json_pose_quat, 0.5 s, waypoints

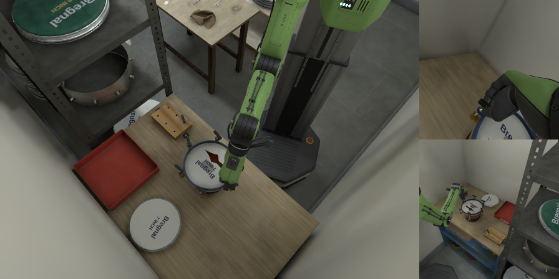R 605 -186 175, 0 0 -100, 100 -9 0, 6, tips 15 37 124, 24 59 125, 7 57 125, -10 40 63. Base. Camera 935 -157 1116, -43 -15 -89, -33 95 0
{"arm": {"position": [0.605, -0.186, 0.175], "rotation": [0.001, 0.738, 0.675, 0.001], "gripper": 0.006, "thumb": [0.015, 0.037, 0.124], "index": [0.024, 0.059, 0.125], "middle": [0.007, 0.057, 0.125], "ring": [-0.010, 0.040, 0.063]}, "base": [0.000, 0.000, 0.000]}

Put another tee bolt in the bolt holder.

{"arm": {"position": [0.602, -0.196, 0.245], "rotation": [-0.004, 0.754, 0.657, 0.002], "gripper": 0.000, "thumb": [0.016, 0.048, 0.121], "index": [0.023, 0.054, 0.123], "middle": [0.006, 0.052, 0.123], "ring": [-0.010, 0.041, 0.057]}}
